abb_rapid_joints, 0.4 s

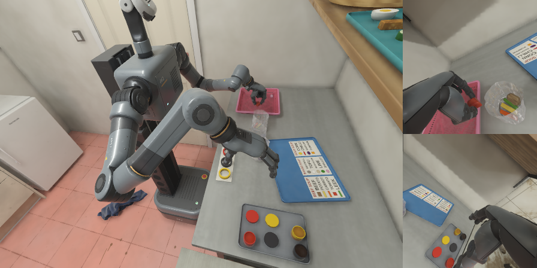R joints 11 66 17 129 67 -94 27, 500 -362 365, 1 0 -100, 100 8 1, 96, tips 17 -13 122, 29 106 123, 6 107 125, -18 107 121. L joints 7 31 -23 123 0 -96 59, 518 249 143, 1 0 -100, -88 -47 -1, 7, tips 16 -30 123, 25 -63 125, 6 -43 69, -13 -41 62. Torso joints 699. Base. Camera 503 -676 780, -27 67 -69, 96 25 -13
T_ROB_R: MoveAbsJ [10.8,65.8,17.2,128.6,67.1,-93.5,27.4], vmax, fine, tool0;
T_ROB_R: g_MoveTo 96.0;
T_ROB_R: Set_thumb [16.9,-12.8,121.9];
T_ROB_R: Set_index [29.1,106.0,123.5];
T_ROB_R: Set_middle [5.6,107.0,124.6];
T_ROB_R: Set_ring [-18.0,106.8,121.1];
T_ROB_L: MoveAbsJ [7.2,30.8,-22.7,123.2,0.0,-95.7,58.8], vmax, fine, tool0;
T_ROB_L: g_MoveTo 6.6;
T_ROB_L: Set_thumb [16.0,-30.3,123.4];
T_ROB_L: Set_index [25.0,-63.3,125.0];
T_ROB_L: Set_middle [5.6,-43.5,69.3];
T_ROB_L: Set_ring [-13.3,-41.3,61.7];
Set_torso [699.1];
Set_base [0.0,0.0,0.0];

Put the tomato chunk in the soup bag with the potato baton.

T_ROB_R: MoveAbsJ [10.9,65.9,17.1,128.8,67.1,-93.6,27.6], vmax, fine, tool0;
T_ROB_R: Set_thumb [16.8,-12.7,121.9];
T_ROB_L: MoveAbsJ [14.7,21.4,-32.0,111.0,-10.3,-101.4,72.8], vmax, fine, tool0;
T_ROB_L: g_MoveTo 0.0;
T_ROB_L: Set_thumb [17.3,-35.4,122.3];
T_ROB_L: Set_index [25.0,-58.2,123.8];
T_ROB_L: Set_middle [5.6,-43.5,69.2];
T_ROB_L: Set_ring [-13.2,-41.4,61.6];
